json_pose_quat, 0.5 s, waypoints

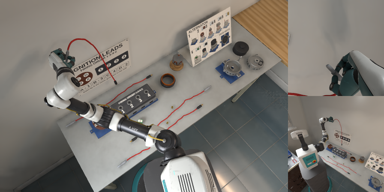R 349 -637 634, -44 -82 -36, 86 -50 11, 0, tips 19 34 106, 19 53 109, 7 45 63, -10 43 56, -22 42 51. Base. Camera 158 -18 1374, -10 -42 -90, -97 25 -1
{"arm": {"position": [0.349, -0.637, 0.634], "rotation": [0.319, 0.731, 0.382, -0.467], "gripper": 0.000, "thumb": [0.019, 0.034, 0.106], "index": [0.019, 0.053, 0.109], "middle": [0.007, 0.045, 0.063], "ring": [-0.010, 0.043, 0.056], "little": [-0.022, 0.042, 0.051]}, "base": [0.000, 0.000, 0.000]}

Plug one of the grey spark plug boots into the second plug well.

{"arm": {"rotation": [0.320, 0.731, 0.381, -0.467], "thumb": [0.019, 0.050, 0.096], "index": [0.024, 0.032, 0.093], "ring": [-0.010, 0.044, 0.056], "little": [-0.021, 0.042, 0.051]}}
